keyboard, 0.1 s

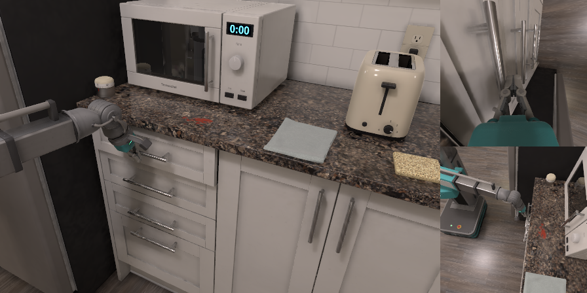R -236 525 850, 29 89 35, -40 44 -80, 0. Camera 1318, 2 49 87, 100 -3 0

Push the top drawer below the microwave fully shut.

> d2 w4
